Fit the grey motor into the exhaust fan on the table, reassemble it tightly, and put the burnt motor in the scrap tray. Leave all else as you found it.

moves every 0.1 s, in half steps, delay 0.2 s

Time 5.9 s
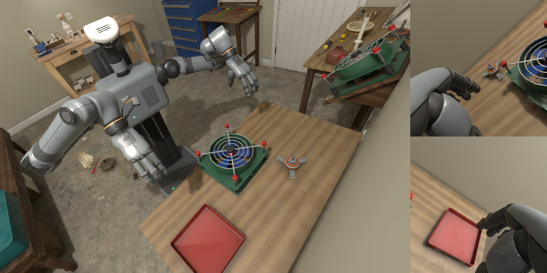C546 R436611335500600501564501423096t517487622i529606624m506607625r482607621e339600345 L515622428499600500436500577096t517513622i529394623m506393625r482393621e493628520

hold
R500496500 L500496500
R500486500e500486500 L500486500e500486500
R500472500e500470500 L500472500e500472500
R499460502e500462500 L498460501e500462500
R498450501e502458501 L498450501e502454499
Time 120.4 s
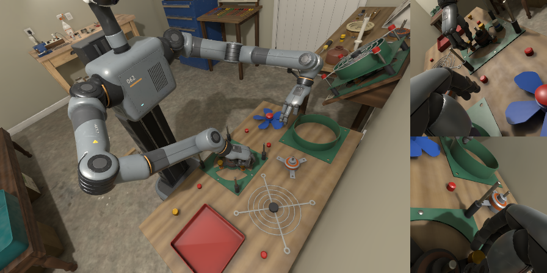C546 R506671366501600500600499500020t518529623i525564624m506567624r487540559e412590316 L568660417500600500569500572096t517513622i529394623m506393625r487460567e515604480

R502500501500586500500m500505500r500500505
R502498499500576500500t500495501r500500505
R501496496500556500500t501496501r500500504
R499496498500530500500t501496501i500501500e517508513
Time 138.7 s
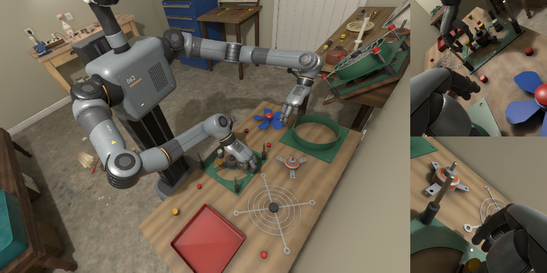C546 R508670363500600500573500431041t518516624i526574625m506574624r487540566e420601323 L568660417500600500569500573096t517513622i529394623m506393625r487460567e515604480

R490496491
R482494513t501506499
R491496531t501501500 L499500504
R505498533t501499501e521502513
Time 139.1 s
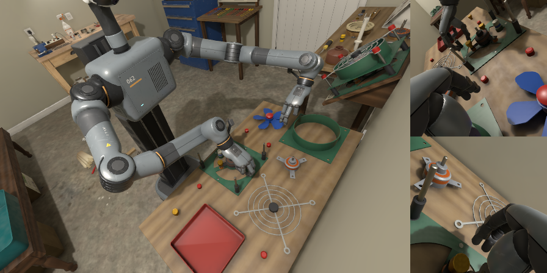C546 R506669360500600500573500431036t515521623i526574625m506574624r487540566e417600322 L568660417500600500569500572096t517513622i529394623m506393625r487460567e515604480

R506498521t501498501
R503500505
R500500500t501499500
hold
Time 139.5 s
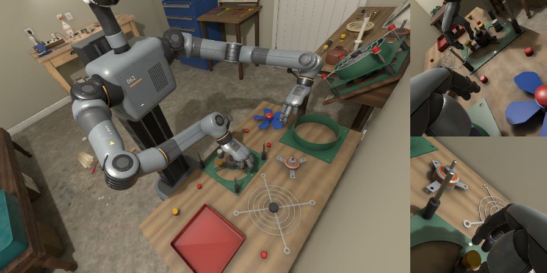C546 R506669365500600500573500431037t516520624i526574625m506574624r487540566e420601323 L568660417500600500569500572096t517513622i529394623m506393625r487460567e515604481

hold
hold
hold
hold
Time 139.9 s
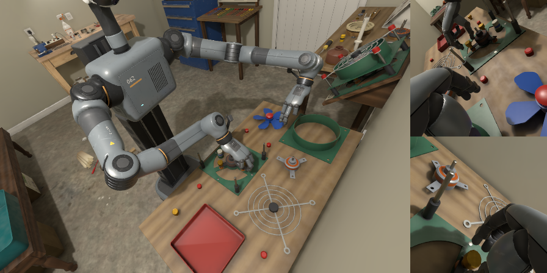C546 R506669365500600500573500431038t517520624i526574625m506574624r487540566e420601323 L568660417500600500569500572096t517513622i529394623m506393625r487460567e515604481

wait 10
R500500500
hold
hold
R514500508
R528502512
R530504498
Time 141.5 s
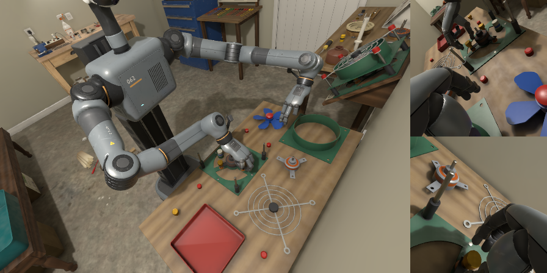C546 R506669365500600500573500431038t517520624i526574625m506574624r487540566e421601324 L568660417500600500569500572096t517513622i529394623m506393625r487460567e515604481

R522506483
R502504486
R482502491
R475502486t498503500
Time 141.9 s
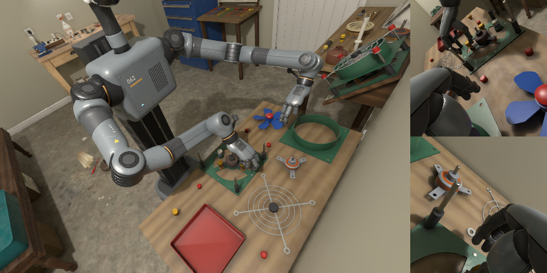C546 R512670365500600500573500431040t517518624i526574625m506574624r487540566e423601326 L568660417500600500569500572096t517513622i529394623m506393625r487460567e515604481

R477500479t497503500 L499500496
R488500471t497504499
R496500472t497506499e489488488 L501500498
R490496491t499507499
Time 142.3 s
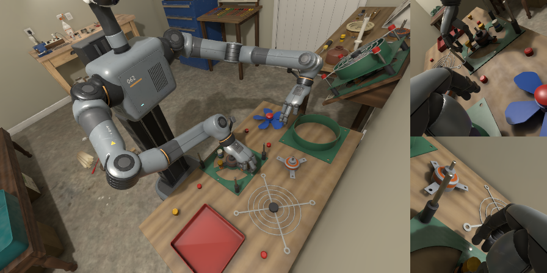C546 R507670362500600500573500431042t517516624i526574625m506574624r487540566e419601323 L568660417500600500569500572096t517513622i529394623m506393625r487460567e515604480

R482492513t500507499
R490496528t501504500 L499500504
R504498530t501499500 L499498504
R507500519
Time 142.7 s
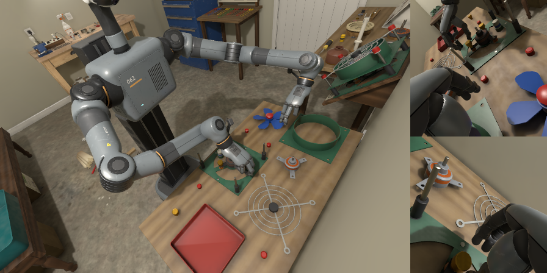C546 R505669361500600500573500431036t515521623i526574625m506574624r487540566e417600322 L568660417500600500569500572096t517513622i529394623m506393625r487460567e515604480

R505500506t501497500
hold
hold
hold
